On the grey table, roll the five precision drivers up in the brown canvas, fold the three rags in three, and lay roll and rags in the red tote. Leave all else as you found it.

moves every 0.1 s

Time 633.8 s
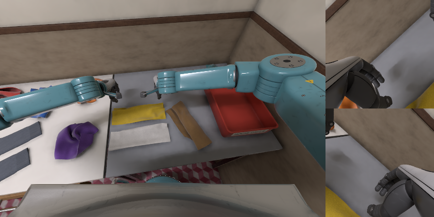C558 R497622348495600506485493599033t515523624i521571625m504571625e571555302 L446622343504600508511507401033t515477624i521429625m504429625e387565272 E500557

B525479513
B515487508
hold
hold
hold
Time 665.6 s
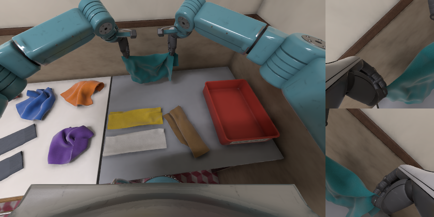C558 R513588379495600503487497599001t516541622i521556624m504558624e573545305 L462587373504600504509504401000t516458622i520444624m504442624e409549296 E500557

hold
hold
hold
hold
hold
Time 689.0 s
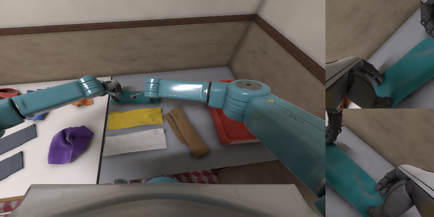C558 R488635352495600503497496600037t515521624i521573625m504573625e557569298 L443635353504600503500503400037t515479624i521427625m504427626e391567276 E500557

R501507500 L500508500
R500506500 L500506500
hold
R500503500
Rt501501500i500499500m500499500 Lt501499500i500501500m500501500
Rt501503500i500498500
R500503501t501507500i500496500m500498500
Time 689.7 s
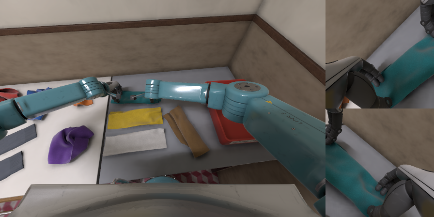C558 R488636353495600504497496600036t515521624i521572625m504572625e557571298 L443636353504600503500503400036t514479624i521428625m504428626e392568276 E500557

Rt501510498i500494499m500497499
Rt501509499m500497500 L499503501
Rt500507499i500495499m500497500 Lt501498500i500502500m500502500
Rt500503500 Lt501497500
Rm500498500 Lt501493499i500505499m500503499
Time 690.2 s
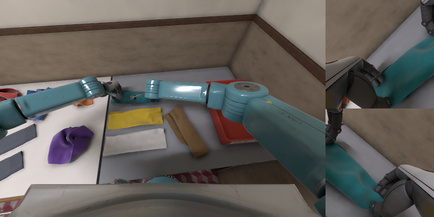C558 R488637353495600504497496600021t516531623i521566624m504569624e556571298 L443636353504600503500503400034t515478624i521429625m504429626e392568276 E500557

Rt499499500i500500501 Lt501489498i500507499m500504499
Rt499498501 Lt501490498
R500502501t499497501i500501501m500499501 L500503501t501492499i500504499m500503499
Rt499496501i500502500m500500501 Li500503499m500503499
Rt500495501i500503501m500501501 Lt500498500i500501500m500502500
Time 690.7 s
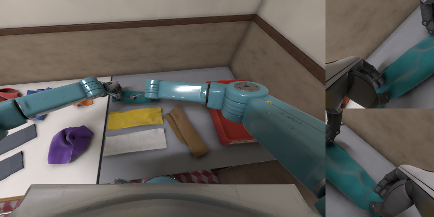C558 R488636353495600504497496600022t515529624i521565625m504567625e556570298 L443637353504600503500503400017t516467623i521437624m504434624e392568276 E500557

Ri500503501 Lt499501501i500499501
Rt500497501i500501501m500500501 Lt499500500i500500501m500502500
R501503501i500501500 Lt500501500m500502500
Rt500501500i500499500 L499502501t500497499i500503499m500503500
Rt500506499i500496499m500499500 Lt500498500
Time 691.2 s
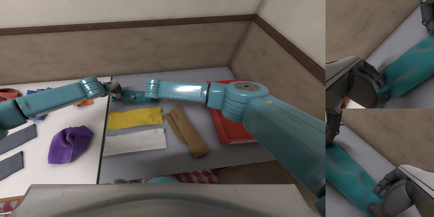C558 R488636353495600504497496600025t516527624i521566625m504567625e556570298 L443637353504600504500503400015t516467622i521438624m504436624e392569276 E500557

Rt500510498i500493499m500498499 L500502501i500502500
R500503501t500511497i500493498m500497499 Lt500500501
Lt500496500i500502500m500502500
Rt500505499i500497499 Lt500495499i500503499
Rm500498500 Lt500497500m500502500
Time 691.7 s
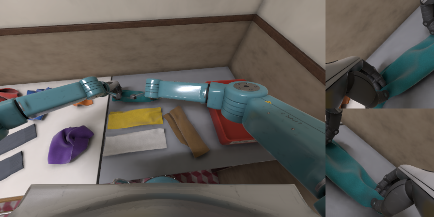C558 R488637354495600504497496600010t516537622i521559624m504564624e556570298 L443637354504600504500503400009t516464623i521441624m504438624e392569276 E500557

L500502501t500496499i500503500m500503500
R501502501t500503499i500498500m500498500
Ri500497500m500498500 Lt500495499i500502500
R500502501t500503499 L500502501i500502499m500503499
Rt500503499m500498500 Lt500496499i500502499
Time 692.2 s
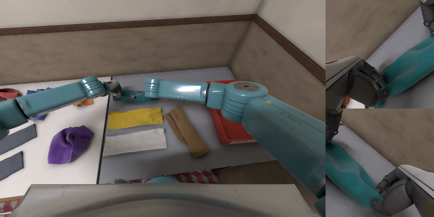C558 R488637354495600504497496600007t516537622i521558624m504562624e556570298 L443637354504600504500504400004t516461623i521444624m504441624e393569277 E500557

Ri499498499 Lt500496499i500502500
R500502501t500504499 L499501501m500502500
Ri500498499
Lt500496499i499503499m500502500
R501502501 L500502501
Lm500502500
hold
L500501501t500495499
R500502501 Li500503499
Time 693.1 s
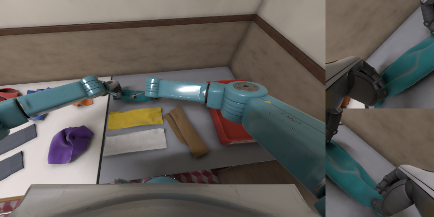C558 R488637354495600504497496600006t516538622i521557624m504561624e556570298 L443637354504600504500503400001t516460623i520445624m504444624e393569277 E500557

L500502501m500502499
Li500504499
R501502501 Lt500495498
R501500501 L500500501
R501497501 L500497500
R500494501m500499500 L500494500
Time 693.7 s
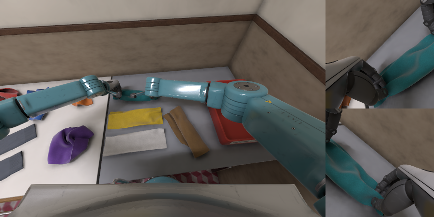C558 R488636354495600503497496600005t516539622i521557624m504561624e556570298 L443636354504600503500503400000t516460623i521445624m504445624e393568277 E500557

R500491500i499498500 L499491500m500502500
R500490500 L500490501
R500491500i500498500e502492503 L500491501
R500493500t500503499m500499500 L500493500i500504499
R500495500i500498499 L500494500
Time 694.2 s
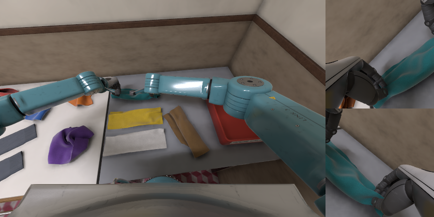C558 R488632355495600504497496600003t516540622i521556624m504560624e557567299 L443632355504600503500503400000t516459623i521445624m504446624e392567277 E500557

R500497500
Rt501503500i500498499 Lt500494499
hold
Lm500501500
Rt500503499i500497499m500499500 Lt500494498i500506498m500502500
hold
Rt500503499 Lt500494498
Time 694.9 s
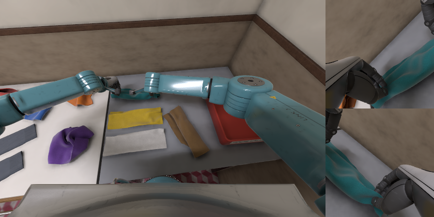C558 R488631355495600503497496600002t516540622i521556624m504559624e557567299 L443631355504600503500503400000t516459623i521445625m504447624e392566277 E500557

hold
Rm500499500
Lt500493498
R500501500i499496499 L500501500
R500503500 L500503500i499507498
R500505500t500504499 L500506500m500502499
R500506500m500499500 L500508499
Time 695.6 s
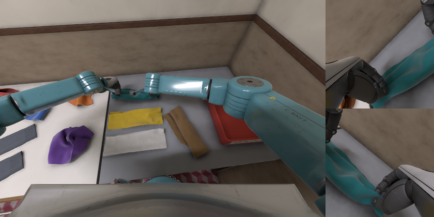C558 R488632355495600503497496600002t515540622i521556624m504559624e557568299 L443632355504600503500503400000t516459624i521445625m504447624e392567277 E500557

R500507500 L500509499
R500508500i500496499 L500510500t500492497
R500507500 L500509500
R500506500m500498500 L500508500
Rt501505499i500495499 L500506500t501494498
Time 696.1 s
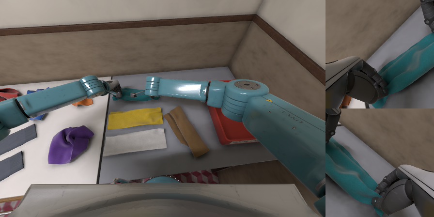C558 R488635355495600503497496600002t515540623i521556624m504558624e556569298 L443636355504600503500503400000t516459624i521445625m504448624e393569277 E500557

R500502500 L500503499t500499499i500502499m500498500
Lt500505500i500497500m500494501
Rt500506498i500495498m500498499 Lt500507501i500496500m500493501
Rt500507498i500494498 Lt500507501i500495500m500493502
Lt500507501m500494502
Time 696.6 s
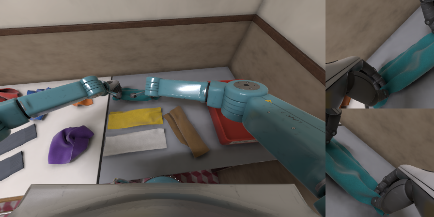C558 R488636355495600504497496600002t516540623i521556625m504557625e556570298 L443637355504600504500504400006t515463624i521442625m504443624e393569277 E500557

Lt500508501i500494500m500492502
Ri499494498 L500502499t499507501i500496500m500492502
Rm500498499 Lt499508501i500496501m500490502
L499502498m500491502e499497501
L499503498t500508500i500497500m500490501
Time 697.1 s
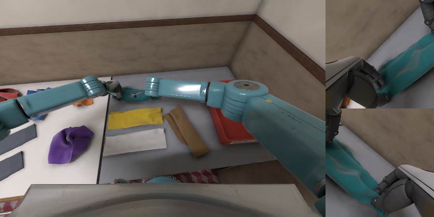C558 R488636355495600504497496600001t516540623i521556625m504557624e556570298 L443637354504600504500504400022t515473625i521436626m504436625e393569277 E500557

Lt500503500m500491502
L500502499t500499499i500498499m499492501
hold
Lt500499500i500497500m499493501
hold
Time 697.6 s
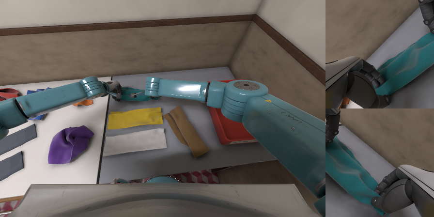C558 R488636355495600504497496600001t516540623i521556625m504557624e556570298 L443637354504600504500504400028t515474624i521434625m504429625e392568277 E500557

L500502499t500503500i500496500m500493501
hold
L499502499t500505500i500496500m500493501
L499502499
L500502498t501505500i500495500m501493501
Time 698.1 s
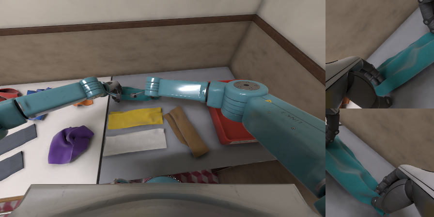C558 R488636355495600504497496600001t516540623i521556625m504557624e556570298 L443637353504600504500504400038t515479624i521428625m504423625e392568276 E500557

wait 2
Lt500501500m500498501
Lm500499501
Lm500500501
Lm500500501
Lm500501501
Lm499501501
Lm499502501
hold
L499501499m500503500
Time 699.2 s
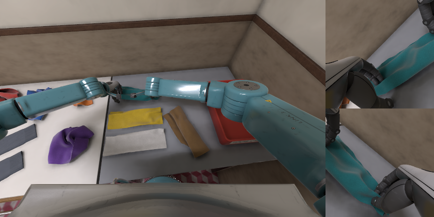C558 R488636355495600504497496600001t516540623i521556625m504557624e556570298 L443637353504600504500504400044t515482624i521424625m504422626e392568276 E500557

L499498499
L500496501499501500500
L501494506499504500500m500502500
L502495508499507500500m500500499
L502498509499507500500
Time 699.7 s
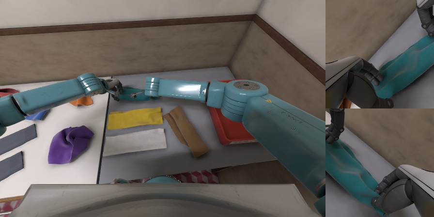C558 R488636355495600504497496600001t516540623i521556625m504557624e556570298 L443635355504600502493503400043t515482624i521424625m504425625e392567277 E500557

L502503507499505500500
L501506503
L500507500
L500506499
L500504501t500499500
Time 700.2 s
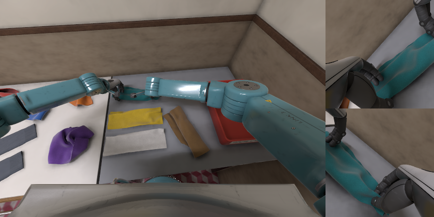C558 R488636355495600504497496600001t516540623i521556625m504557624e556570298 L444637356504600502490502400043t515482624i521424625m504424625e394567278 E500557

L500503501t500495499i500503500m500501500
L500503502t500497500i500504500m500503501
L500502502t500497500i500501500m500500501
L500502502t500494500i500503500m500501501
Lt500490498i500506499m500502500
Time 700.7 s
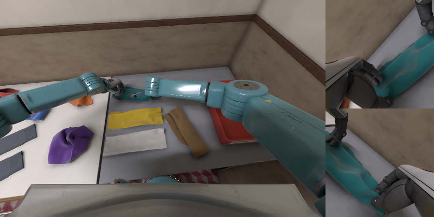C558 R488636355495600504497496600001t516540623i521556625m504557624e556570298 L444637358504600502490502401034t515477624i521428625m504428624e394567279 E500557

L500502502t500490498m500502500
L500502502t500492498i500506499m500503500
L500502502
L500502502i500503500m500502500
L501502502t500498500i500503500m500502500
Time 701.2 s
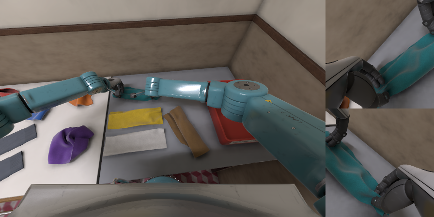C558 R488636355495600504497496600001t516540623i521556625m504557624e556570298 L444637359504600502490502400019t515467622i521435624m504432624e395567280 E500557

Lt500497500
L500502502i500502500m500501501
L500502502t500497500i500502500m500501501
L500502502t500497500i500502500m500502501
L500502502i500502500
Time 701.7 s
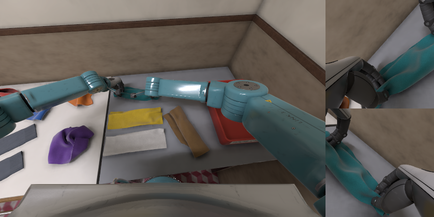C558 R488636355495600504497496600001t516540623i521556625m504557624e556570298 L444637360504600502490502400012t516464622i521438624m504436624e396567280 E500557

L500502502t500497500i500503500m500501501
L500502502t500496499m500501500
L500502502i500503499m500501500
L500502502t500496499i500503499m500501500
L500502502
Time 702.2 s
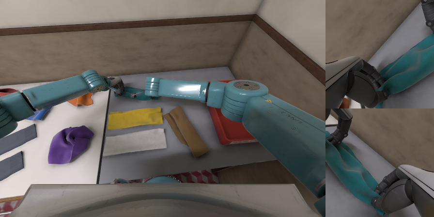C558 R488636355495600504497496600001t516540623i521556625m504557624e556570298 L444637361504600502490502400008t516462622i521440624m504439623e396567281 E500557

L500501502
Lm500500501
Li500502500m500501501
Lt500497500
L500502500t500497499i500503499
Lt500496499m500501500
Li500504499
Lm500501500
R500499500 L500500499
R500497500 L500498499
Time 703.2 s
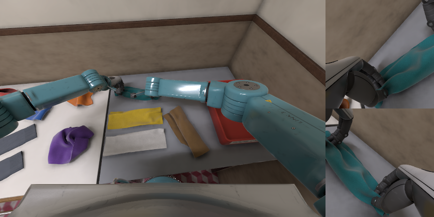C558 R488636355495600504497496600001t516540623i521556625m504557624e556570298 L444637361504600502490502400005t516461622i521441624m504440624e396567281 E500557

R500495501 L500495499
R500493500 L500492499
R500492500 L501490499t500497500m500501500
R500492500 L501489499
R500492500 L500490499m500501500
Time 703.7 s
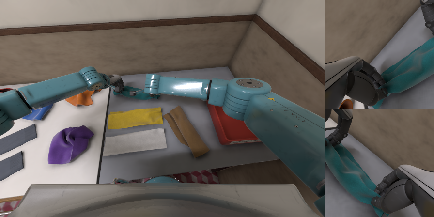C558 R488632355495600504497496600001t515540623i521556625m504557624e557568299 L444633360504600502490502400001t516458622i521443624m504441624e395566281 E500557

R500492500 L500491498t500497500i499503500m500502500
R500494501 L500493499t501497499
R500495500 L500495499
Lt501496499i500505499m500502500
L500499500
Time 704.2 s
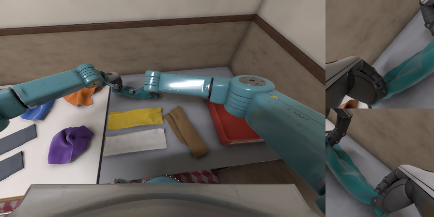C558 R488629355495600504497496600001t515540623i521556625m504557624e558567299 L444630360504600502490502400000t515458622i521444624m504443624e394564280 E500557

hold
Lt501495498i500505498m500502499
Lt501494498
R500499500 L500499500
R500497500500501500500 L500497500m500501500
R500493500 L500494500
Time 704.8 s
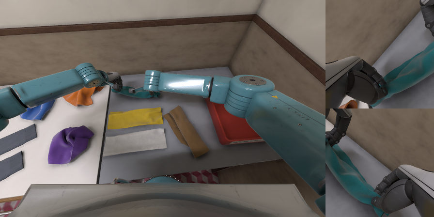C558 R488629355495600504497496600001t515540623i521556625m504557624e558567300 L444629360504600502490502400000t516458623i521444625m504446624e394564280 E500557

R499491500500501500500 L499491500e497492501
R500490500500502500500 L499489500
R500488500 L499488500
R500487500500502500500e501491504 L500487499
R500487501 L500487500
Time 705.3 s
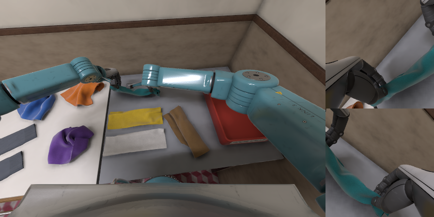C558 R488622354495600504501496600001t515540623i521556625m504557624e558564301 L444622360504600502490502400000t516458623i521444625m504446624e392561280 E500557

R500488500499502500500 L500488500
R500488500 L499488500
R500490500500501500500 L499490500
R500493500 L500493500
R500495500500501500500 L500496500
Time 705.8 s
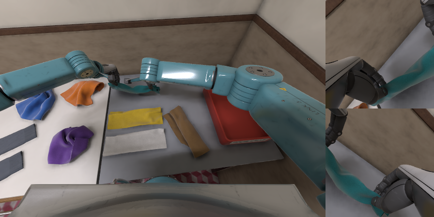C558 R488617354495600503502497600001t515540623i521556625m504557624e558561302 L444617360504600502490502400000t516458623i521444625m504446624e391558280 E500557

L500498500
hold
hold
hold
hold
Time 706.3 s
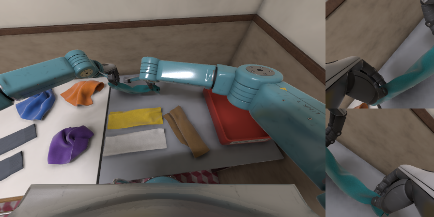C558 R488617354495600503503497600001t515540623i521556625m504557624e558561302 L444617360504600502490502400000t516458623i521444625m504446624e391558280 E500557

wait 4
R500497500 L500496500500501500500
R500493500500501500500 L500492501
R501486499500502500500 L501486502500502500500
R501481499500502500500 L502482502
R502480499500503500500 L502480503500503500500
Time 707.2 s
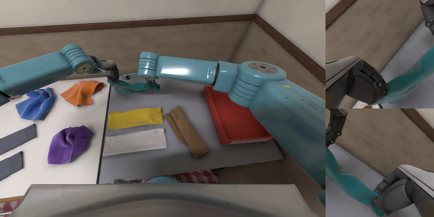C558 R488611354495600504505497600001t515540623i521556625m504557624e559558302 L444612360504600501488502401000t516458623i521444625m504446624e391556281 E500557

R502481498500504499500 L502480504500504500500
R501482498500504499500 L502482504499504500500
R501484498500504500500e499490502 L503484504500504500500
R502487497500505500500e499491502 L504487505500505500500
R502489497500505500500e499494501 L504488505500505500500
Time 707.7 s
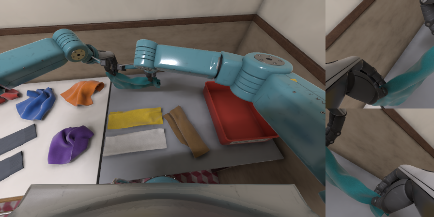C558 R489602353496600504513496599001t515540623i521556625m504557624e558554304 L446603363504600501480502402000t516458623i521444625m504446624e391552282 E500557

R501490497500506500500e497495501 L504489506500506500500
R502489497500506500500 L504490507500506500500
R502490496500507500500 L505490507500507500500
R502491496500508500500 L506491507500507500500
R502491496500508500500 L506492507500508500500e506493507
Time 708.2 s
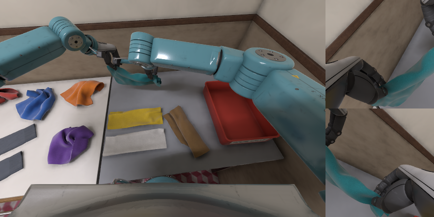C558 R490597351496600505525496597001t515540623i521556625m504557624e557552304 L448597366504600500469502405000t516458623i521444625m504446624e394550285 E500557

R502492496500508499500 L507492508500509500500
R502493496499509499500 L508492509500509500500
R501494496499510500500 L508493509500509500500
R501494496500510500500e493492500 L509494509500510500500
R502495495500510500500e493487501 L509496509500511499500
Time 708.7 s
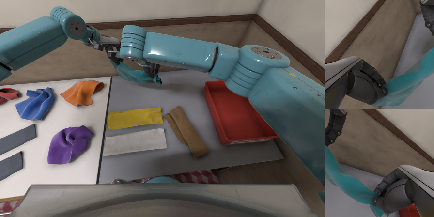C558 R491593349497600505541497591001t515540623i521556625m504557624e553549304 L452593370504600499453501412000t516458623i521444625m504446624e399548290 E500557

R501496495500511500500e493486500 L510497509500511500500
R501498496500510500500e492488500 L510498509500510500500
R501499497500508500500e493492500 L508498507501507500500
R500500498500505500500 L505500505501505500500
R500500499
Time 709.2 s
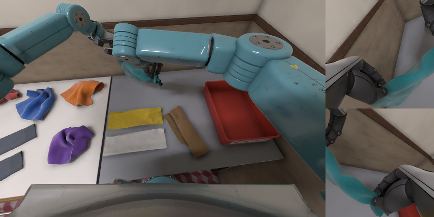C558 R492592347498600505555497584001t515540623i521556625m504557624e550544304 L457592374504600499440502420000t516458623i521444625m504446624e405548294 E500557

hold
hold
hold
L500500500
hold
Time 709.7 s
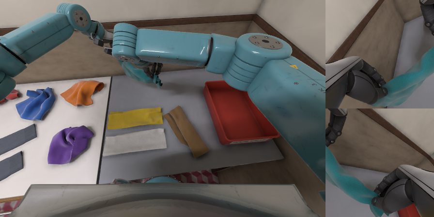C558 R492592347498600505555497584001t515540623i521556625m504557624e550544304 L457592375504600499439502421000t516458623i521444625m504446624e405548294 E500557

B500500496
R500500500500501500500 B499500488
B499500476
R500500500500500500500 B498499465
B498499455
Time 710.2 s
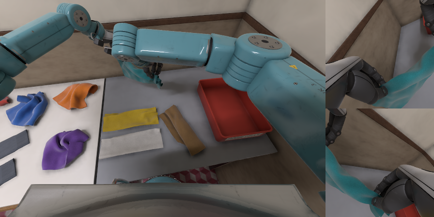C558 R492592347498600505555497583001t515540623i521556625m504557624e550544304 L457592375505600499439502421000t516458623i521444625m504446624e405548294 E500557

R501500500 B498499446
B497499438
B497499432
B497499428
B497498424
